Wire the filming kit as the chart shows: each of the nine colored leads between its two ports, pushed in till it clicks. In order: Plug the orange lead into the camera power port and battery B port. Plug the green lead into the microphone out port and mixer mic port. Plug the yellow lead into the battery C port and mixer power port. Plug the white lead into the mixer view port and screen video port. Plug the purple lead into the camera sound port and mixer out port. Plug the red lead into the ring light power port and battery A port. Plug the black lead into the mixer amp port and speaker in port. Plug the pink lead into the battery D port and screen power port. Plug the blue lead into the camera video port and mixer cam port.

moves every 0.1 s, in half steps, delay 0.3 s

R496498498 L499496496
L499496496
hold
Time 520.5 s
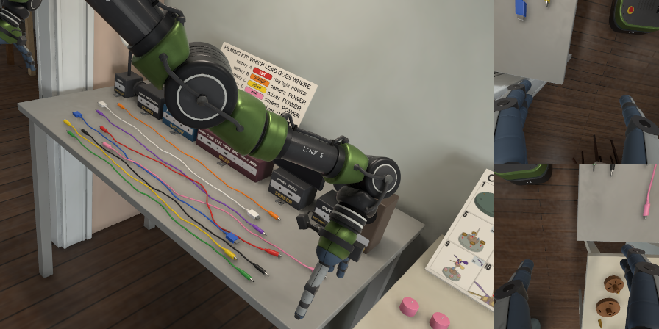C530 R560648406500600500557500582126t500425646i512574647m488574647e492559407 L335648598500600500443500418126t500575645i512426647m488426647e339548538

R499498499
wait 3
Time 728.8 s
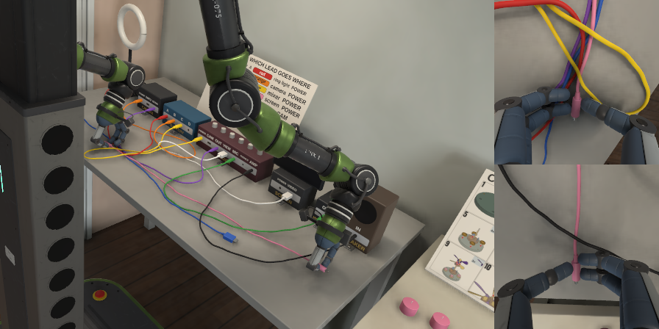C530 R574679455500600500556500583006t500487628i512510630m488511630e507584465 L423684563500600500448501415011t500513629i512483629m488487631e383586521

Lt500497498i500502500m500504497
Lt500495497i500503500m500505497
L495510496t500495498m500505498
hold
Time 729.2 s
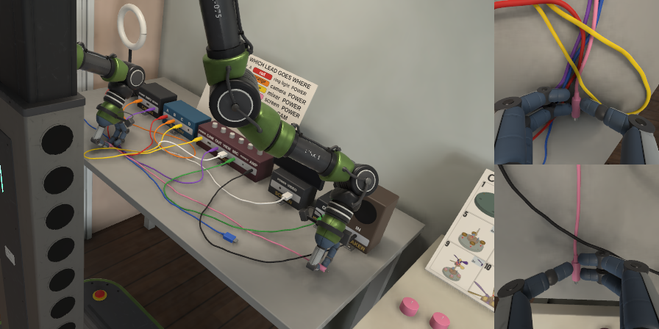C530 R574679455500600500556500583006t500487628i512510630m488511630e507584465 L423684563501600501448501415010t500512628i512483628m488488631e383586521

hold
hold
L494506495
L494504495
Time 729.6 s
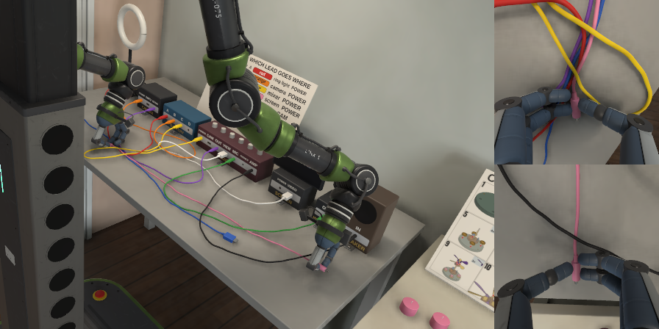C530 R574679455500600500556500583006t500487628i512510630m488511630e507584465 L423684564501600501448501415007t500510628i512484628m488488630e383586521

L495502496
L495500496
L495496496
L495492496
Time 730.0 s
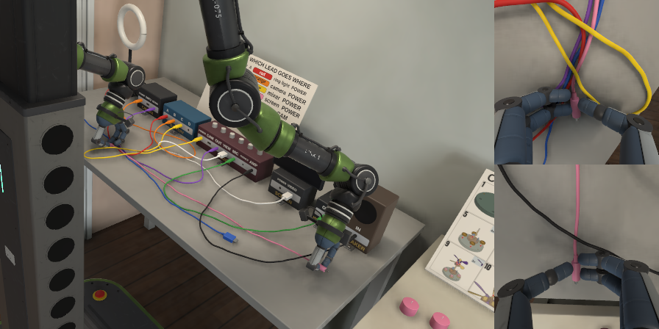C530 R574679455500600500556500583006t500487628i512510630m488511630e507584465 L423684563500600500448501415007t500510628i512484628m488488630e383586521

L497486497
L498480499
L497478500
L497478500
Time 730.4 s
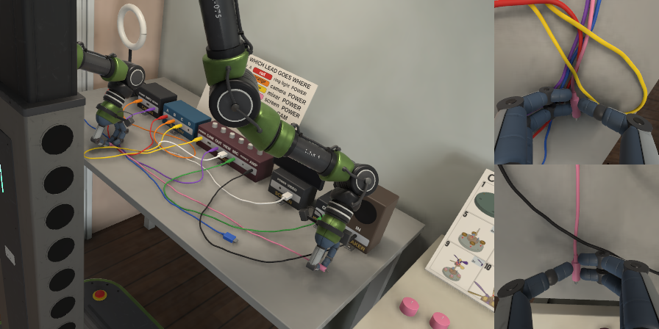C530 R574679455500600500556500583006t500487628i512510630m488511630e507585465 L423683563500600500448500415006t500510628i512485629m488488631e383586520

L497484500
Lt500497499i500502500m500505498
hold
hold
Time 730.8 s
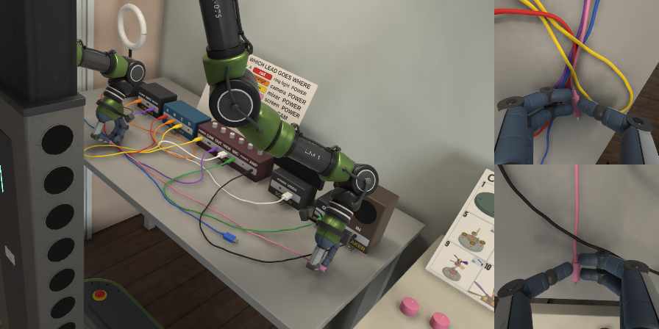C530 R574679455500600500556500583006t500487628i512510630m488511630e507584465 L422679563500600500448500415004t500509627i512486629m488489631e382586519

Lt500497499
Li500501500m500505497
hold
Lm500506497
hold
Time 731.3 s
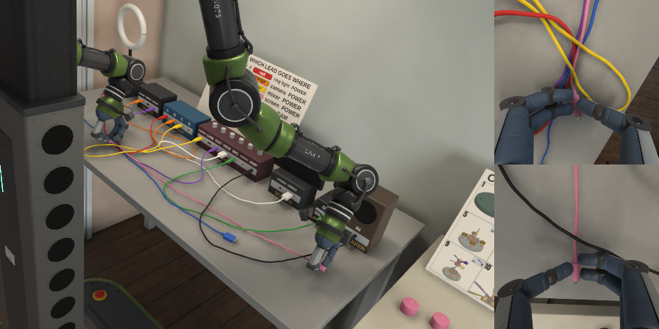C530 R574679455500600500556500583006t500487628i512510630m488511630e507584465 L422679563500600500448500415003t500509628i512488629m488489631e382586519

L501500493500498500500t500497498
L507498482500494500500
L516498459500490500500
L530498431500486500500
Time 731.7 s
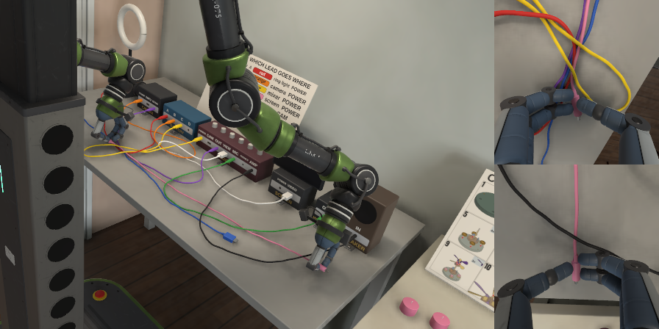C530 R574679455500600500556500583006t500487628i512510630m488511630e507584465 L423679563500600500448500415003t500509628i512488629m488489631e381585519

L540500406500486500500
L546500395498484499500
L545504397498484499500
L540512406497484497500
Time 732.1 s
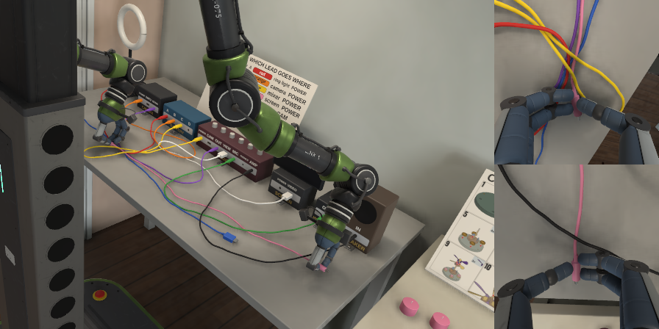C530 R574679455500600500556500583006t500487628i512510630m488511630e507584465 L427679553499600501454500411003t500509628i512488629m488489631e376585520

L531520426497484497500
L520524454497486497500
L509522476498488499500t500498499m500505497
L503514490t500502500i500498501m500501498
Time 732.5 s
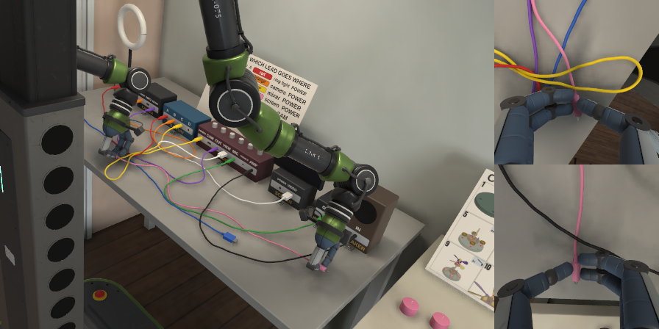C530 R574679455500600500556500583006t500487628i512510630m488511630e507584465 L434681537499600501462500407003t500509628i512488629m488489631e370584528

Lt500507501i500496501m500496499
Lt500509502i500496502m500494500
Lt500508502i500496502m500494500
Lt500504501i500496502
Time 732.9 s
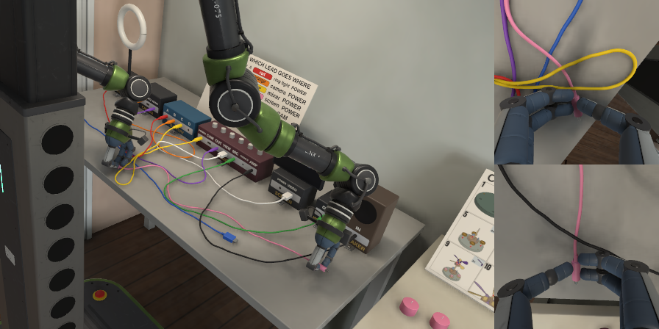C530 R574679455500600500556500583006t500487628i512510630m488511630e507584465 L436683535499600500467500406006t500511628i512487629m488489630e371584529

L499500502i500496503m500499500
L499496502
L496488502i500496504
L490478502
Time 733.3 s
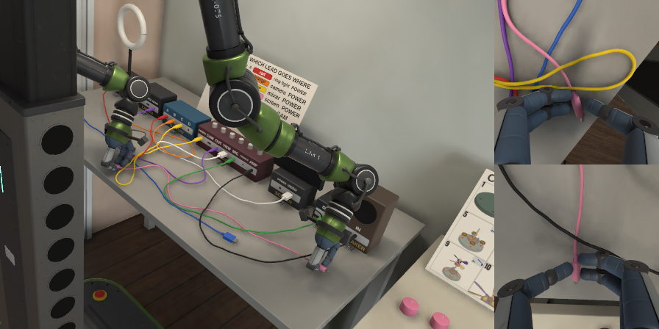C530 R574679455500600500556500583006t500487628i512510630m488511630e507584465 L436683534500600500467500406017t500518629i512485629m488483630e371584529

L479466506
L465456510
L461462512i500501499
L467486509i500502498
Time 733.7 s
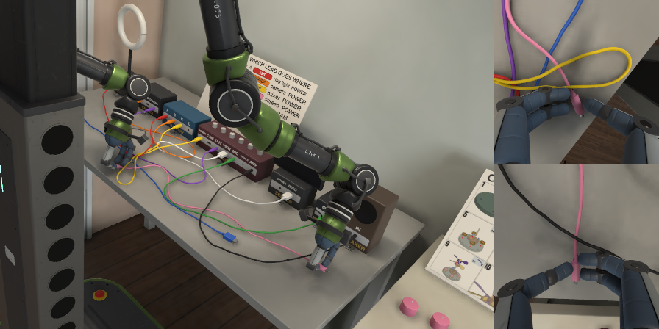C530 R574679455500600500556500583006t500487628i512510630m488511630e507584465 L435681535500600500467500406018t500518629i512482632m488483630e368584528

L478506505
L489512504
L495510503
hold
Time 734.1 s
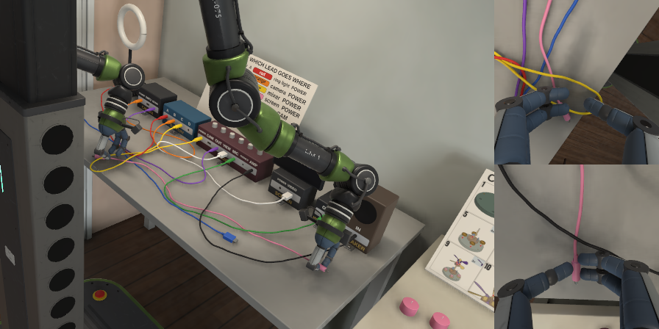C530 R574679455500600500556500583006t500487628i512510630m488511630e507584465 L430677536500600500467500406018t500518629i512483631m488484630e364582524

hold
hold
hold
hold
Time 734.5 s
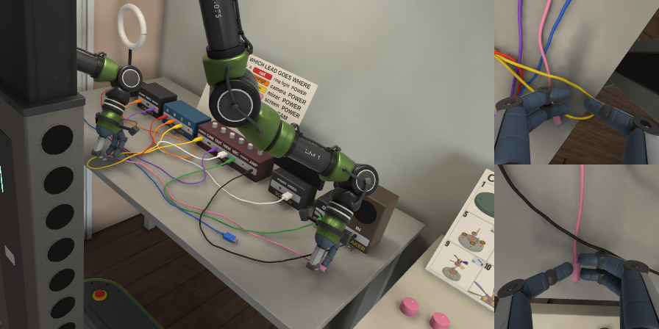C530 R574679455500600500556500583006t500487628i512510630m488511630e507584465 L429678537499600500467500406017t500518629i512483631m488484630e365582524

L471486525501490498500
L443472549501478498500
L425480565500468500500
L426504560500464500500
L444518544502472501500
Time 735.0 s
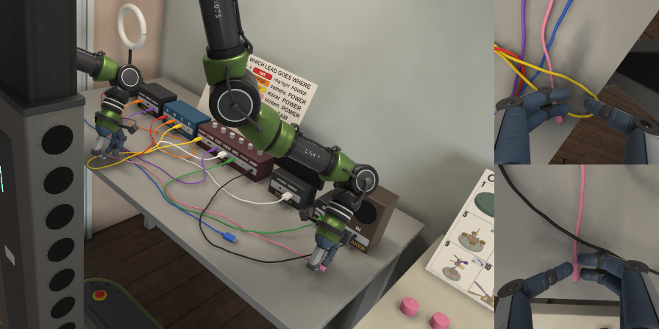C530 R574679455500600500556500583006t500487628i512510630m488511630e507584465 L426676541500600500471500404017t500518629i512483631m488484630e365581518

L467520524
L485512511502494501500
hold
hold
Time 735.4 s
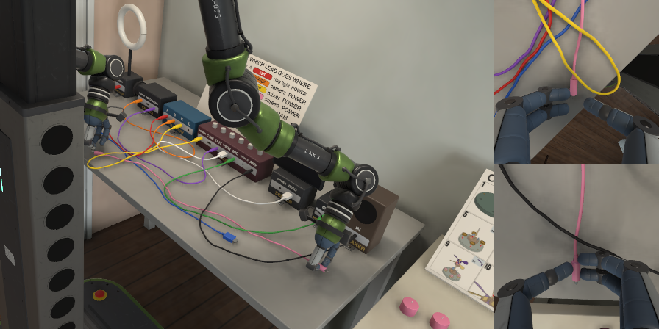C530 R574679454500600500556500583006t500487628i512510630m488511630e507584465 L416677549501600500488500401017t500518629i512483631m488484630e374580505

hold
hold
L496506499
L493514499
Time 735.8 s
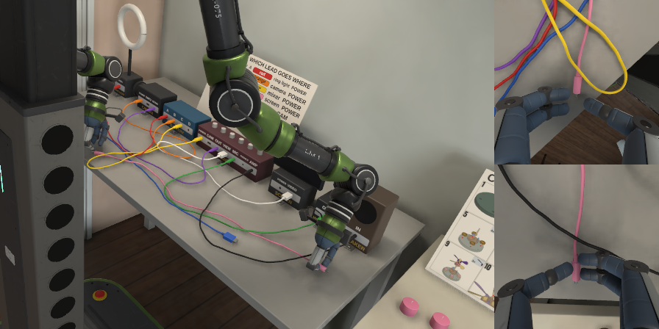C530 R574679455500600500556500583006t500487628i512510630m488511630e507584465 L415678549500600500489500401017t500518629i512483631m488484630e375580504

L492524501
L492528501
L494524500
L497518500500498500500
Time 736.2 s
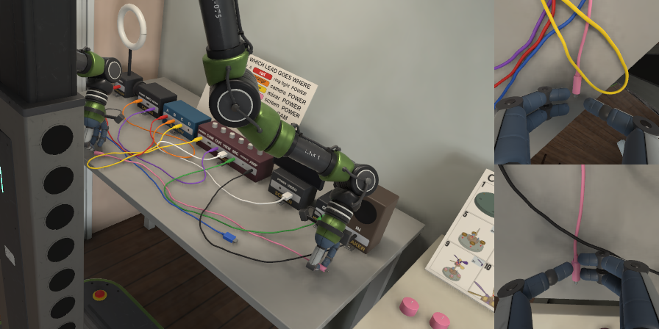C530 R574679455500600500556500583006t500487628i512510630m488511630e507584465 L415680549500600500488500401017t500518629i512483631m488484630e376580505

L511510499
L523504498
L532500496
L532500496
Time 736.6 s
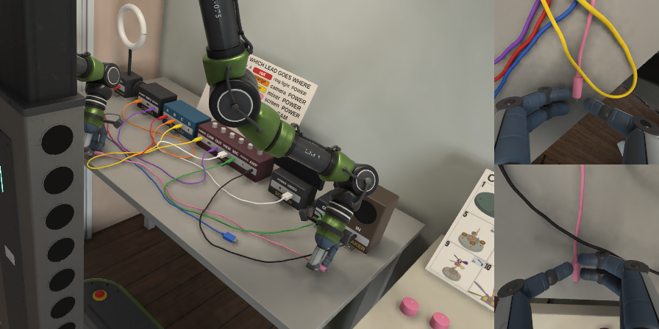C530 R574679455500600500556500583006t500487628i512510630m488511630e507584465 L415683549500600500489500401017t500518629i512483631m488484630e377581506

L527500496
L517500499
L508498499
hold
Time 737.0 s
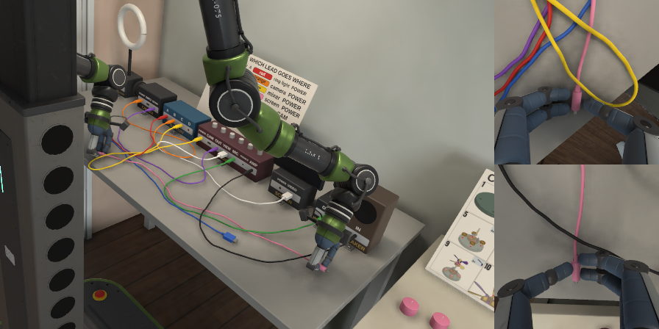C530 R574679455500600500556500583006t500487628i512510630m488511630e507584465 L420684549500600500489500401017t500518629i512483631m488484630e374582511

hold
L498500499
hold
hold
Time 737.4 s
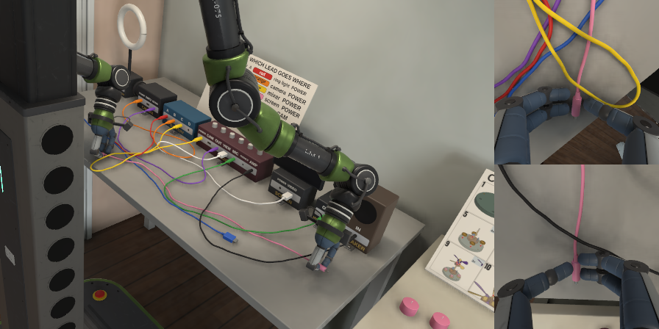C530 R574679455500600500556500583006t500487628i512510630m488511630e507584465 L421683549500600500489500401017t500518629i512483631m488484630e374582512

L496504499
L494508498
L496510499
L496510499
hold
L496510502t500497501i500504500m500504500
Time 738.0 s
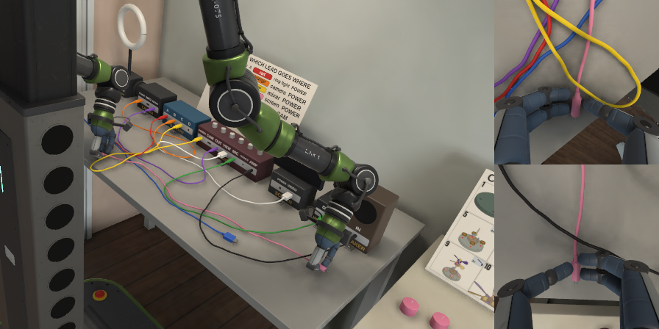C530 R574679455500600500556500583006t500487628i512510630m488511630e507584465 L421684548500600500489500401017t500517629i512483631m488484630e374582512

Li500505500m500505500
hold
Lt500497502i500504501m500504501
Li500504501m500504501
